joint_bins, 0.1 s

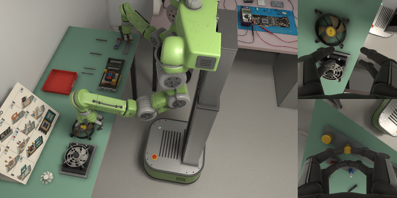R joints 37 0 46 57 140 125 -23, 456 -461 29, 6 3 -100, -53 85 0, 14, tips 18 -15 131, 18 15 131, -18 5 131, -18 -6 131. L joints 15 -14 59 73 106 164 105, 458 298 115, 0 0 -100, -97 -24 0, 61, tips 18 38 141, 18 -38 140, -18 -39 140, -18 39 140. Torso joints 725. Base. Camera 43 892 1295, 11 -57 -82, -98 -18 0

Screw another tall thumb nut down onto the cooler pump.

128 126 137 128 121 139 120 0 128 128 128 128 128 128 128 128 128 128 128 128 128 128 128 128 128 128 128 124 128 128 128 128 128 128 128 128 128 128 128 128 128 128 128 128
